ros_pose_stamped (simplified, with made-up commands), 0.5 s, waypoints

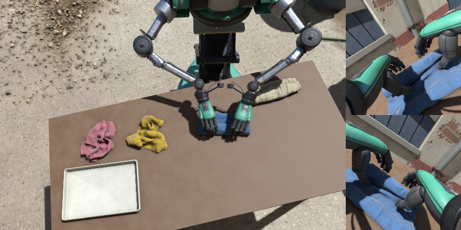R 608 -56 833, 41 22 -88, 89 12 45, 52, tips 15 13 125, 21 81 125, 4 80 125, -13 80 122, -27 83 109. L 616 40 833, 37 -27 -89, -87 23 -43, 59, tips 15 -8 124, 21 -82 125, 4 -82 126, -13 -83 122, -27 -85 109. Base. Camera 1152 -166 2154, -42 -7 -91, 0 100 -7
right_pose: {position: {x: 0.6081, y: -0.0558, z: 0.8333}, orientation: {x: 0.625, y: 0.742, z: 0.226, w: 0.089}}
right_gripper: {position: 0.0519}
right_thumb: {thumb_x: 0.0149, thumb_y: 0.0133, thumb_z: 0.1245}
right_index: {index_x: 0.0209, index_y: 0.0806, index_z: 0.1254}
right_middle: {middle_x: 0.0039, middle_y: 0.0800, middle_z: 0.1253}
right_ring: {ring_x: -0.0127, ring_y: 0.0804, ring_z: 0.1220}
right_little: {little_x: -0.0273, little_y: 0.0826, little_z: 0.1092}
left_pose: {position: {x: 0.6165, y: 0.0402, z: 0.8329}, orientation: {x: -0.577, y: 0.782, z: -0.225, w: 0.071}}
left_gripper: {position: 0.0587}
left_thumb: {thumb_x: 0.0149, thumb_y: -0.0085, thumb_z: 0.1243}
left_index: {index_x: 0.0209, index_y: -0.0824, index_z: 0.1254}
left_middle: {middle_x: 0.0040, middle_y: -0.0820, middle_z: 0.1257}
left_ring: {ring_x: -0.0128, ring_y: -0.0830, ring_z: 0.1220}
left_little: {little_x: -0.0273, little_y: -0.0847, little_z: 0.1091}
base: {forward: 0.0000, left: 0.0000, turn_left: 0.000}

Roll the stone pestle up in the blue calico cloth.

right_pose: {position: {x: 0.6111, y: -0.0560, z: 0.8267}, orientation: {x: 0.657, y: 0.743, z: 0.115, w: -0.054}}
right_gripper: {position: 0.0527}
right_thumb: {thumb_x: 0.0146, thumb_y: 0.0132, thumb_z: 0.1249}
right_index: {index_x: 0.0211, index_y: 0.0811, index_z: 0.1253}
right_middle: {middle_x: 0.0044, middle_y: 0.0797, middle_z: 0.1254}
right_ring: {ring_x: -0.0126, ring_y: 0.0806, ring_z: 0.1221}
right_little: {little_x: -0.0272, little_y: 0.0828, little_z: 0.1091}
left_pose: {position: {x: 0.6209, y: 0.0407, z: 0.8268}, orientation: {x: -0.606, y: 0.786, z: -0.106, w: -0.064}}
left_gripper: {position: 0.0564}
left_thumb: {thumb_x: 0.0149, thumb_y: -0.0105, thumb_z: 0.1243}
left_index: {index_x: 0.0208, index_y: -0.0822, index_z: 0.1249}
left_middle: {middle_x: 0.0040, middle_y: -0.0827, middle_z: 0.1259}
left_ring: {ring_x: -0.0129, ring_y: -0.0832, ring_z: 0.1220}
left_little: {little_x: -0.0273, little_y: -0.0849, little_z: 0.1090}
base: {forward: 0.0001, left: 0.0000, turn_left: 0.000}
